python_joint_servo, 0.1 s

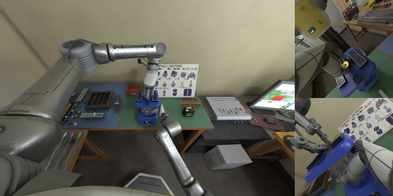R joints 2 1 -37 113 -3 -33 88, 562 75 165, 29 94 -20, 96 -29 0, 88, tips 10 0 134, 25 104 136, 7 104 136, -11 105 131. L joints 89 36 -77 86 129 -102 -114, 563 68 259, -1 -2 -100, 100 -8 -1, 21, tips 16 -32 134, 26 -70 136, 7 -69 135, -11 -44 71. Torso joints 782. Base. Head 8 46. Camera 135 10 679, 69 10 -72, 14 -99 0
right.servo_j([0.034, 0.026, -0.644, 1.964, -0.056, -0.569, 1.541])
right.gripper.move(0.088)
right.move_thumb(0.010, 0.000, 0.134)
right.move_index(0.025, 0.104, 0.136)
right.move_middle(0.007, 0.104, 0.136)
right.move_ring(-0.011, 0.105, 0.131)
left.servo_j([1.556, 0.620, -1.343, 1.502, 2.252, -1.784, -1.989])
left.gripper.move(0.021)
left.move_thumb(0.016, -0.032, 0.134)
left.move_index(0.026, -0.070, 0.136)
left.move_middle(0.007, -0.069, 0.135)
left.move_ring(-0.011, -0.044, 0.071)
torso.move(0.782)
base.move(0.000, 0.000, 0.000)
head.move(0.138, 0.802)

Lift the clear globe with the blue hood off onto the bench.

right.servo_j([0.034, 0.027, -0.644, 1.964, -0.056, -0.566, 1.541])
right.gripper.move(0.073)
right.move_thumb(0.003, 0.025, 0.134)
right.move_index(0.024, 0.097, 0.137)
right.move_middle(0.007, 0.095, 0.136)
right.move_ring(-0.010, 0.100, 0.132)
left.servo_j([1.560, 0.610, -1.349, 1.503, 2.233, -1.799, -2.000])
left.gripper.move(0.005)
left.move_thumb(0.016, -0.039, 0.132)
left.move_index(0.025, -0.066, 0.134)
left.move_middle(0.006, -0.068, 0.134)
left.move_ring(-0.011, -0.044, 0.069)
